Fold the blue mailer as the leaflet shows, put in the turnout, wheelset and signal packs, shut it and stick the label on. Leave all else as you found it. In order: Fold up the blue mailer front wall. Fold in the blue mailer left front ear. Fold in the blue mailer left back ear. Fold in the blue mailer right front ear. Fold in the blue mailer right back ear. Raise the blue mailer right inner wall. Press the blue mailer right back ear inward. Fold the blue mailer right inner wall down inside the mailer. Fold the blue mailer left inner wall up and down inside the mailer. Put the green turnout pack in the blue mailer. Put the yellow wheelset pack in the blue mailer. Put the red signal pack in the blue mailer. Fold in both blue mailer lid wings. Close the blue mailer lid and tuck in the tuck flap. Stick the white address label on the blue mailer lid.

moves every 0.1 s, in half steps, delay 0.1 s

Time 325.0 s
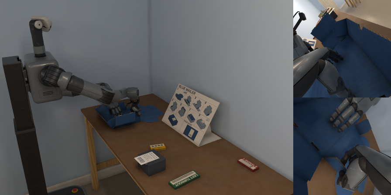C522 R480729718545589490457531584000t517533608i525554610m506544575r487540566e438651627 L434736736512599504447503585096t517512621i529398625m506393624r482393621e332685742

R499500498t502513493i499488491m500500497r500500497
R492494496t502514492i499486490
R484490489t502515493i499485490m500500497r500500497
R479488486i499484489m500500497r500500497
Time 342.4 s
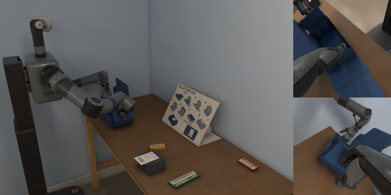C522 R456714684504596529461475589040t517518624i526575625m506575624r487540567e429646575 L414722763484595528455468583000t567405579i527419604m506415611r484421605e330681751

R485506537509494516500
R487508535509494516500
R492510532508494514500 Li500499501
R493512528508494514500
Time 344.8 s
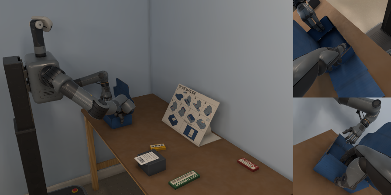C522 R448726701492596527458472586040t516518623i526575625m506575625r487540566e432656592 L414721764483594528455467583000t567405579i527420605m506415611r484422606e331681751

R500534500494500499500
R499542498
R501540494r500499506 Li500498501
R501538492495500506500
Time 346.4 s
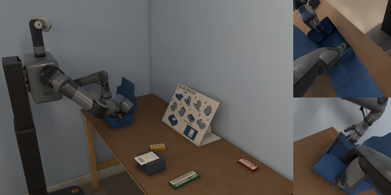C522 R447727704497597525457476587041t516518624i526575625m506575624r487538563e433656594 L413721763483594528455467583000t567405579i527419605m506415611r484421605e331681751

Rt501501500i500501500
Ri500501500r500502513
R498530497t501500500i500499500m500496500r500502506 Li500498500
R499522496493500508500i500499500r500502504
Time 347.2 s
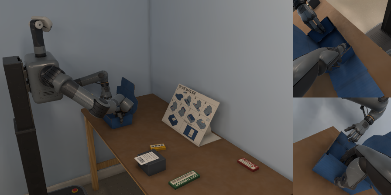C522 R447727703496597522457478588039t517519623i526575625m506575624r487540563e433655594 L413721764483594528455467583000t567405579i527419605m506415611r484422605e331681751

R504506495t500505499
R502508496497500502500i500497500m500497500 Li500499501r500498501
R504508495t501505499i500496499m500496499r500500501 L500508500
Rt501506499i500495499m500496499
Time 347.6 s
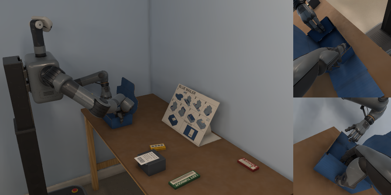C522 R447727703495598520457479588034t517523623i526573625m506573624r487541563e434655594 L413721764483594528455467583000t567405579i527418605m506415611r484422605e330681751

Rt501506499r500499500 Lr500497502
R502506496t501507499m500497499r500499500
Rt501508499i500497500m500497500
R503506498t501509499i500496500m500496500
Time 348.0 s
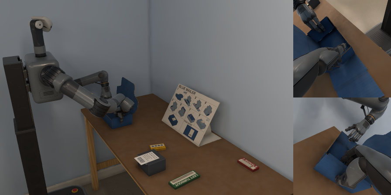C522 R447727702495598520457480588029t517524623i526570624m506570624r487541563e434655594 L414721764483594528455467583000t567405579i527419605m506415611r484422605e331681751

Rt501510498i500495499m500495499r500500499 Lr500497501
Rt501512497i500494499m500494498
Rt501513497i500494499m500494498 Li500499500r500496501
R502504499t501514497
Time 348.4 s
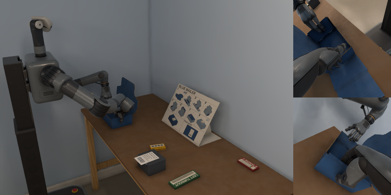C522 R447727702495598520457480588024t517527623i525567624m506567624r487542562e434655594 L414721763483594528455467583000t567405579i527419605m506415611r484422606e331681751

Rt501515497i500495499m500495499 Li500499500
Rt502516496i500494499m500494499 Li500500501
Rt502517495i500493498m500493498r500499499 L500510503
Rt502519494i499492498m500492497
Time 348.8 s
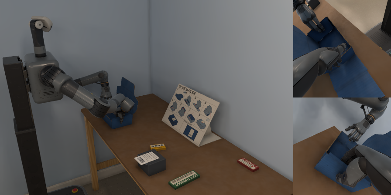C522 R447727702495598520457480588020t517528623i525565624m506565624r487542562e434654594 L414721763483594528456467583000t567405579i527419605m506415611r484421606e331681751

Rt502520494m500492497 Li500499500
Rt502521494i499492498
R501502502t503522493m500492497 Li500498500
Rr500500499
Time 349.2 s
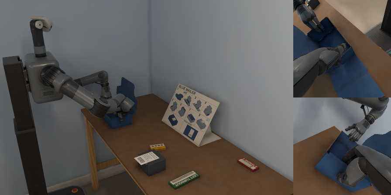C522 R447727702495598520457480588018t516529623i525564624m506564623r487542561e434654594 L414721763483594528456467583000t567405579i527420605m506415611r484421606e330681751

Rt503523492i499491497m500491496
R501500502t503524491
Rt503525491i499490497m500490496e503494500
hold
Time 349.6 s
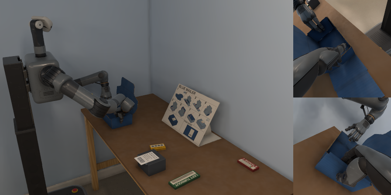C522 R447727701495598520457480588017t516530623i525563624m506564624r487542560e434655594 L414721763483594528456467583000t567405579i527419604m506415611r484421606e330681751

Rt504526490i499489496m500489495r500500499
hold
Rt504528489i499489496m500488495 Li500498501r500498501
hold
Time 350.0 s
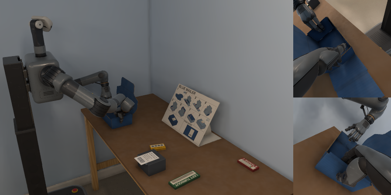C522 R447727701495598520457480588016t516531623i525563624m506563623r487542559e434654594 L414721763483594528456467583000t567405579i527419604m506415611r484421606e330681751

R501502504t504529488i499488496r500500499
Rt504530487i499487496m500487494
R501502504
R501502504t505531486i499487495m500486493
Rt505532486i499486495r500500499
hold
Rt505534485i499485495m500485493
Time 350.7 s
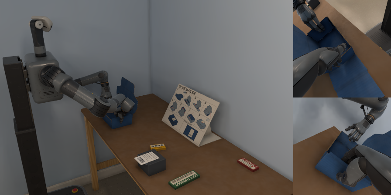C522 R448727701495598520457480588015t516531623i525563624m506563623r486543558e434654594 L414721763483594528455467583000t567405579i527419605m506415611r484421606e330681751

Rt505535484i499485494
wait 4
Rt506535483i499485494m500484492r500500499
hold
hold
R501500504t504529488i499488496m500487494 Li500498501
Rt501512497i500495499m500495498
R500498503501500502500t500499500i500501500m500501500
R501498502504500502500t500499500i500501500m500501500
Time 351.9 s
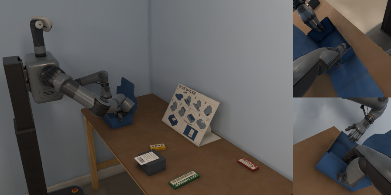C522 R448727701494598520457480588015t516531623i525563624m506563623r486543557e434654594 L414721763483594528455467583000t567405579i527419605m506415611r484421606e330681751

R503498500t500499500i500501500m500501500
R503498500t500500499i500501499m500501499
R502498499t500496500i500504500m500504500r500500502 Li500499501
R502498499t501489500i501512500m500512500r500499505
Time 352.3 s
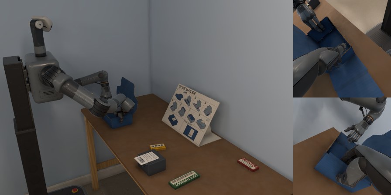C522 R447726702494597522457478588022t516527623i525566624m506566624r486543556e434654594 L414721764483595528455467583000t567405579i527419605m506415611r484421606e330681751

Rt501488500i501514500m500514500r500499505
Rt501493500i501512500m500512500r500499505
Rt500498500i501508499m500508500r500499505
Ri500504500m500499501r500499504
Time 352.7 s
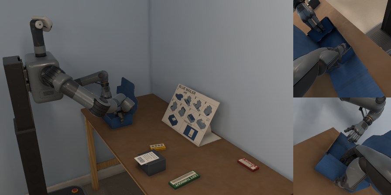C522 R448726701494597522457478588047t517517623i527580624m506580624r487542562e434654593 L414721764483594528455467583000t567405579i527419605m506415611r484421606e330681751

Ri500501500m500496500r500499503
Ri500497501m500495501
R501500502i499494500m500495500
R498498501i499494500m500495500
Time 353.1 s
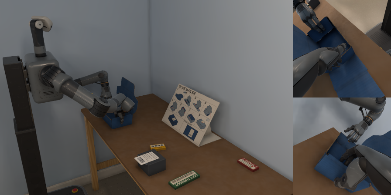C522 R447726701494597522457478588049t517517623i527583624m506581625r487540566e434654593 L414721764483595528455467583000t567405579i527419605m506415611r484421606e330681751

hold
Ri500497500m500496499 Lr500497501
hold
hold
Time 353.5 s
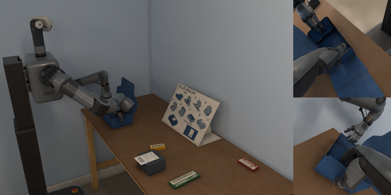C522 R447725701494597522457478588044t517517623i526578624m506578625r487540566e434654593 L414721764483595528455467583000t567405579i527419605m506415611r484421606e330681751

Ri500498500 Li500499500
Rm500498500 L500512500
L500518500
Rm500499500 L498518501r500497501
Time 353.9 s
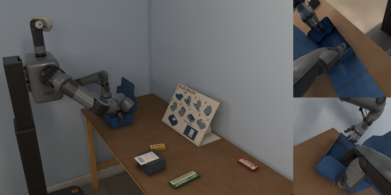C522 R447726701494597522457478588044t517517623i526577624m506577624r487540566e434654593 L414721764483595528455467583000t567405579i527419605m506415611r484421605e330681751

Ri500498501
Lr500496501
Li500497501
Ri500498500 Lr500495502
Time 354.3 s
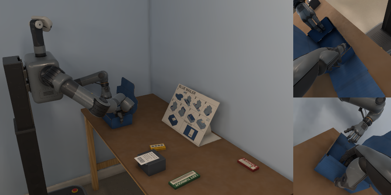C522 R447725701494597522457478588043t517517623i526576625m506577625r487540566e434654593 L414722763484595528455468583000t567405579i527420604m506415611r484422605e330681751

R503504500m500500499 L498518501i500497502
R503514500501500502500i500498499m500501500 L498522501
R503524500504500502500 L498524501i500497502
R503530500i500499499r500500501
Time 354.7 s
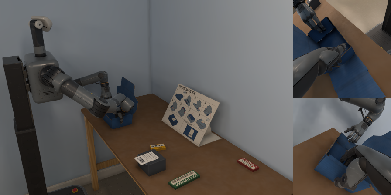C522 R447726701493597522457477588043t517517623i526576625m506577624r487540566e433654593 L414722763484595528455468583000t567405579i527420604m506415611r484422605e330681751

R502536499m500499500 Li500496502r500494503
R502536496i500501500m500499500r500500503 L500526503
Rr500500504 Li500495502
hold
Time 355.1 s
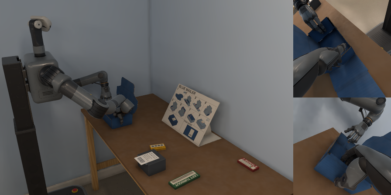C522 R447727702495597525457475587043t517517623i526575624m506577625r487542562e432656594 L414722763485595527454469583000t567405579i527421604m506415611r484422605e330681751

Rr500499506
Rr500499507 Li500494503
R501532494
R501536494r500498508
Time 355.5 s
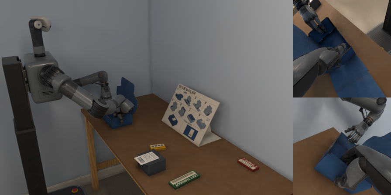C522 R447727702496597525457476587043t517517623i526576624m506577625r487542561e433656594 L414722763485595527454469583000t567405579i527420604m506415611r484422605e330681751

R500536497r500498509
R498536501r500498510
R496536505
R496534508r500499510 L497528502
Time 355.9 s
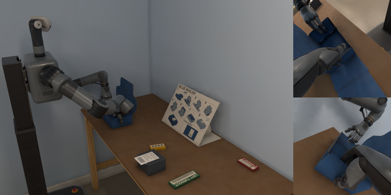C522 R447728703496597525457476587043t517517623i526576625m506577625r487541563e432656594 L414722763485595527454469583000t567405579i527419605m506415611r484420606e330681751

R495532506r500499511 Li500496501
Rr500499512
Lr500497501
R498532504r500500513
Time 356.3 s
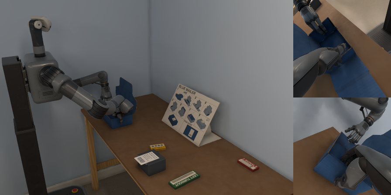C522 R446728703496597525457476587043t517517623i526576625m506577625r487539563e432656594 L414722763485595527454469583000t567405579i527419605m506415611r484420606e331681751

Rr500500513 L495528506
R497532502 Lr500498501
R498528501t500505500i500495500m500495500r500502506 L496530505
R502520499492498509500r500503504
R503516498490498507500t500500501m500495500r500502503
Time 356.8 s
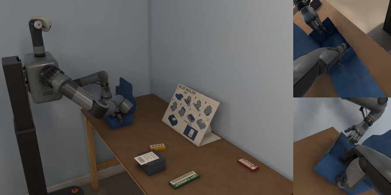C522 R446728704497597526457475587042t517517623i526575625m506576625r487538564e432656594 L414722763485595527454469583000t567405579i527419605m506415611r484421606e330681751

R504514495t500498500i500496500m500495500r500501503 L497528502
R505510496495500504500i500496500m500495500 Lr500497502
R505508496i500496500m500495500
R505508496495500504500i500496500m500495500
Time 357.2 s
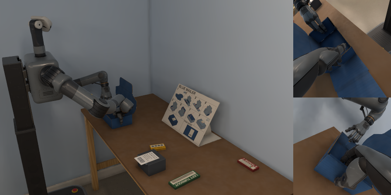C522 R446728703496597522457478588035t517517624i526569625m506569625r487540564e433655594 L414722764485595527454470583000t567405579i527419605m506415611r484422605e330681751

Ri500496500m500500499 Lr500496502
Ri500495500m500501500 Li500497502r500495502
R504510499i500495500
Rt501506500i500498500m500497500
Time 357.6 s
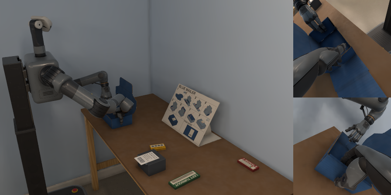C522 R447727702495598521457479588033t517517623i525565625m506567624r487541565e433655594 L414722763485595527454470583000t567405579i527419605m506415611r484423605e330681751

R504508499t501519497i499493498m500491497r500500499 Lr500494502
Rt503532491i499487495m500484494r500500497
Rt504536486i499482492m500483492
Ri499487494m500488494r500500497 Lr500494503
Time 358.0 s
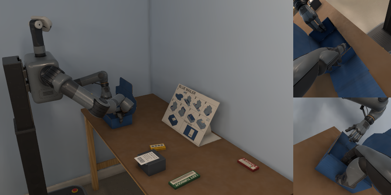C522 R447728702495598520457480588015t517528622i525559623m506560622r487541564e433655594 L414722763486595527454470584000t567405579i527419605m506415611r484422605e330681751

Rt504533485i499485494m500486494r500500497
Rt504534485m500486494r500501498
R501504504i499485495m500486495r500501498
Rt505534485i499487495m500488495r500501498
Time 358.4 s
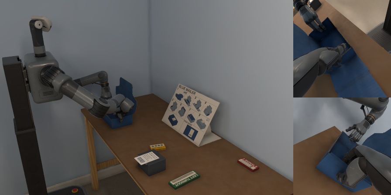C522 R447728701495598520457480588007t517531622i524554622m506555621r487543560e433655594 L414722763486595527454470584000t567405579i527419605m506415611r484421606e330681751

Rt505536483i499488495m500488495
Ri499487495m500487494
hold
Ri499486494r500499498
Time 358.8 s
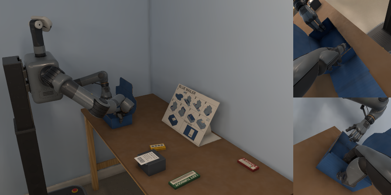C522 R447728701495598520457480588004t517533622i524552622m506553622r486544558e433654594 L414722763486595527455470584000t567405579i527419605m506415611r484421606e330681751

R500506507t505532485i499487494m500488494
R499514506t504526490i499491496m500491496
R499522506t503523492i499493497m500493497
R498530504t503520493i500494498m500494498
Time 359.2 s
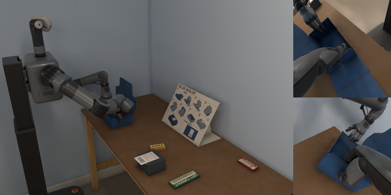C522 R447728701495598520457480588004t517532622i524552623m506553622r486543557e433655594 L414722763486595527454470584000t567405579i527419605m506415611r484421606e330681751

R498536504t502517494
Rt502516495i500495498m500495498
Rt502515496 L496530505r500495501
Rt502514496
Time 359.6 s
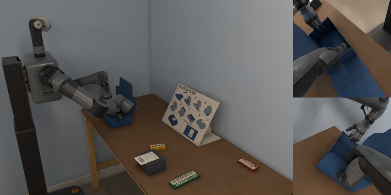C522 R447728701496598521457479588004t517532622i524552623m506553623r486544556e433655594 L414722763486595527454469583000t567405579i527419605m506415611r484421606e330681751

Ri500496498m500496498 Lr500496501
Rt501513496 Li500496502
R498532504496500505500t501513497 L498520504508502504500
R499524506492500503500e506498511 L501500502514508495500
R499518506488502501500i500497499 L495478504512506486500r500498501
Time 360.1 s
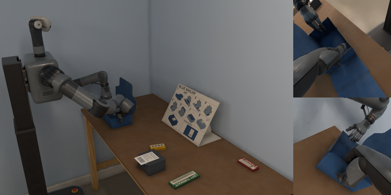C522 R447728701497598521457480588005t517531622i524552623m506553623r486543556e433655594 L414722763486595528454469583000t567405579i527419605m506415611r484419606e330681751

R500510507487502500500 L480462507499496483500r500502499
R500506507490500500500 L470454513487488483500i500501499r500504499
R501506504496500501500t501512497 L465454514481484482500i500503498r500503499
L471462512483486485500r500502499
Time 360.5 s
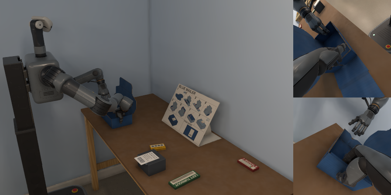C522 R447728702498599513457487589005t517531622i524553623m506553623r486543556e435652596 L411714764498596527448476582000t567405579i527416607m506415611r484419606e321682749

R500506500 L485482504
L498496501499498498500
R500506500 L503502500
hold
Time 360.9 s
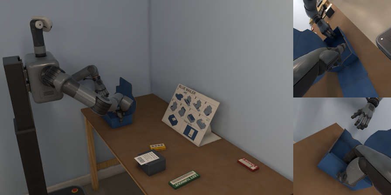C522 R447728702498599513457488589005t517532623i524553623m506553623r486543556e436652596 L407709766503598520442486580000t567405579i527419605m506415611r484421605e316683747

hold
hold
L500502497
hold
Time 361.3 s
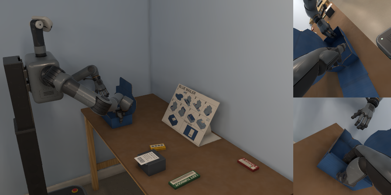C522 R447728702498599513457488589005t517532623i524553623m506554623r486543556e435652596 L407709765503598520442486580000t567405579i527419605m506415611r484421605e316683747

R500506500
hold
hold
R510506477
R523506455
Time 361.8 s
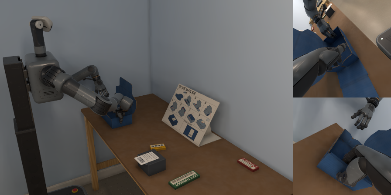C522 R447728702498599513457487589005t517532623i524553623m506554623r486543556e435652596 L407709765503598520442486580000t567405579i527419605m506415611r484421605e316683747

R531506441
R531506441
R529506443t502510497i500494498
R529506443
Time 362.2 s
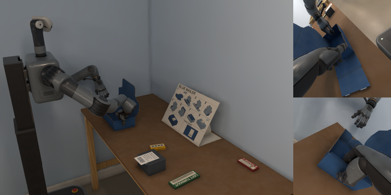C522 R453728691498599513457487589005t517533623i524554623m506554623r486543556e434651589 L407709765503598520442486580000t567405579i527419605m506415611r484421605e316683747

R529506443e495486474
R529506443
R531506441498500501500
R531506441
